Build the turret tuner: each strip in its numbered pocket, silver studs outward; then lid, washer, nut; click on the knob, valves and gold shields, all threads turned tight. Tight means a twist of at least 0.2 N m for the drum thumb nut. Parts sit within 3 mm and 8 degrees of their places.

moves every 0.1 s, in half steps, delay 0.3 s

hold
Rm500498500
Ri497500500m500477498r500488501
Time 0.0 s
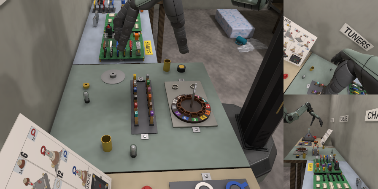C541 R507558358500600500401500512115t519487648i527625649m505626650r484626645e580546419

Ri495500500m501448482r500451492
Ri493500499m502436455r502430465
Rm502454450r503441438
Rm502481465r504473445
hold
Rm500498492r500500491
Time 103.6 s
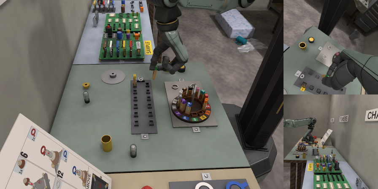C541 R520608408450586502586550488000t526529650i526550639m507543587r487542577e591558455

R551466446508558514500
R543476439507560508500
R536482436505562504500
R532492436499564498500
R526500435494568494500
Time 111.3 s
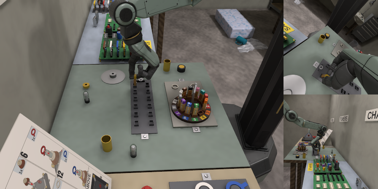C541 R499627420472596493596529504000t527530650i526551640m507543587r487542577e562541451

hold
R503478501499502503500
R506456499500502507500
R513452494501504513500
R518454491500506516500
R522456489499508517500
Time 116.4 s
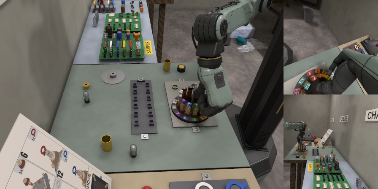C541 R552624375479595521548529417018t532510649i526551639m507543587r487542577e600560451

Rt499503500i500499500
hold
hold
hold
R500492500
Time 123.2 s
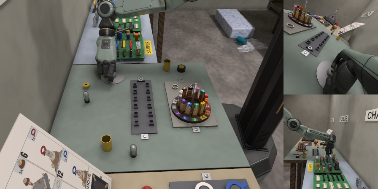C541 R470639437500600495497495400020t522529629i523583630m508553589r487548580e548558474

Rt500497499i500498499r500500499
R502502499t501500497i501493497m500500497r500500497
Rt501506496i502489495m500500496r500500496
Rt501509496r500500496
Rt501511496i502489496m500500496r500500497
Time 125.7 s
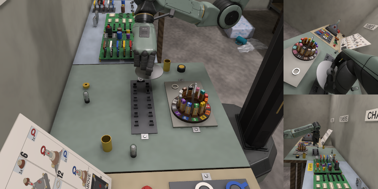C541 R512613410499600495496495400011t522535629i524575630m508555576r486552567e588584466

R590474441
R582480446
R561490458
R538502475
R516510488
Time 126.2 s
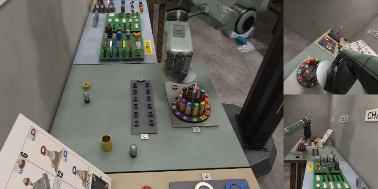C541 R537605393499600495497495400011t522535629i524575630m508555576r486552567e601587465

R503514498
R500510500
R498504501
hold
R500500500
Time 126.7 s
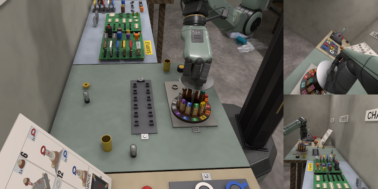C541 R544606388500600495497495400011t522535629i524575630m508555576r486552567e604588465

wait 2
R501502502503500501500
R500506500504500502500
R500510500502500503500
R500512500501500502500
R500514500
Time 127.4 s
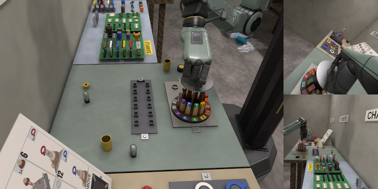C541 R544607388500600495497495400011t522535629i524575630m508555576r486552567e605588465

R500518500
R500526500
R500532500
R500534500
R501532502
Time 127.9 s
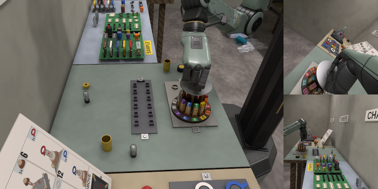C541 R544612388498600497497497400011t522535629i524575630m508555576r486552567e606589466

R501524502
R500516500
R500510500
R500506500
hold
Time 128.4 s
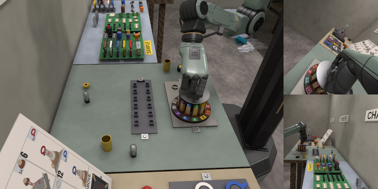C541 R544620388498600497497497400011t522535629i524575630m508555576r486552567e609589468

hold
Rt501508497i502491497
Rt500503499i500497499
Rt500499500i500501500
hold
Rt500499500
Rt500499500i500500499
Rt500497500i499502500
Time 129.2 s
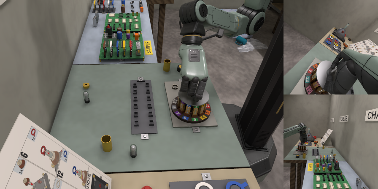C541 R544621388498600496497496400013t522534629i523577631m508555576r486552567e609589468

Rt500496500i499503500
hold
Rt500500499i500502500m500499504r500498504
Rt500502500m500500507r500497507
Rt500502500m500500507r500497509
Rm500500507r500498508
Rm500499506
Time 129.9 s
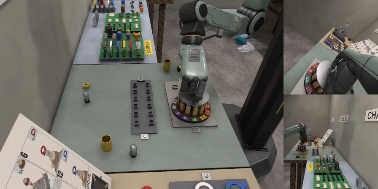C541 R544621388498600497497496400018t522530629i523581631m508554578r487551569e609589468

Rm500499505r500500503
Rm500499503
hold
hold
R500478500t500503500i500496500
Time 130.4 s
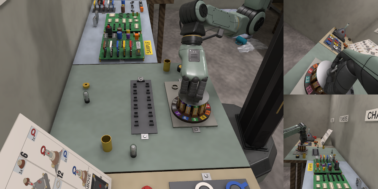C541 R544621388498600497497496400016t522532629i523581631m508553588r487548579e609589468

R500456500t500501499i500499499
R497446502500504500500t500505498i500496498m500500498r500500499
R490450511500510500500t500502500i500498500m500500501r500500501
R472474526502526499500t500499500i500499500m500500501
R455502541501544497500t501503499i501496499m500500499r500500498
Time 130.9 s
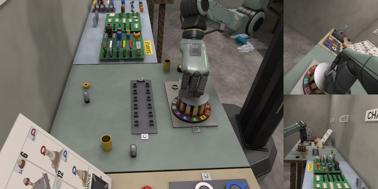C541 R544615388498600496496496400013t522533628i523579630m508552589r487548579e608589467

R440520552499558498500t500501500i500499500m500501500r500499500
R435528558500564500500t500501500i500498500m500500499r500500499
R434532561503564501500t500505499i501495499m500500497r500501498
R434534561503564501500t500499500i500500501m500500501r500501501
R433536559501566502500t500499501r500500502
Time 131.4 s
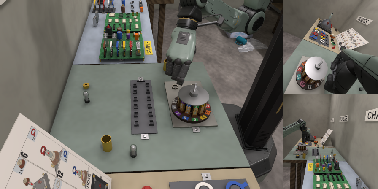C541 R531613400498600497454497411009t523536628i524576630m508553589r487548579e610590470

R434536561501566502500
R434538561501564502500
R435540558501562502500
R442540551501556502500
R451536543501550502500
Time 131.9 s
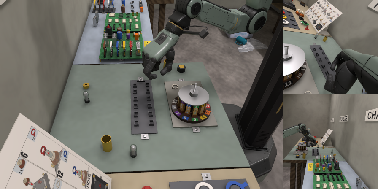C541 R513623417498600499411498454009t523536629i524576631m508553589r487549580e613590472

R464532533501536502500
R476526522501524502500
R488520512
R497516502
R500512500
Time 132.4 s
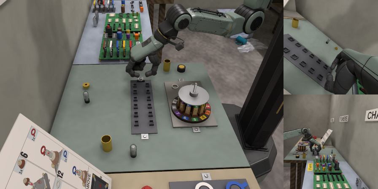C541 R501632428498600499400498493009t523536629i524576631m508553590r487549580e609589471

hold
R500500500500502500500
hold
hold
R500504500
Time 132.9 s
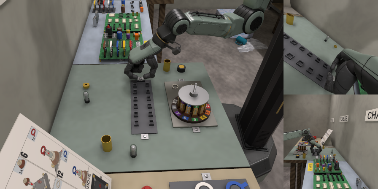C541 R500635428498600500400498495009t523536629i524576631m508553590r487549580e609589471

R498510501
R499512503
R501512502
R502510499
R500506500
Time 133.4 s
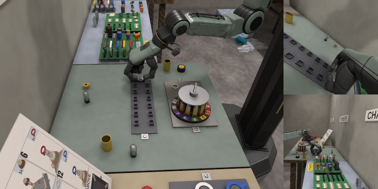C541 R500636429498600500400498495009t523536629i524576631m508553590r487549580e609589471

hold
Ri500501500
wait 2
Rt500503500i500497500
R500504500t499505500i500495500
hold
Rt500502501i501496501
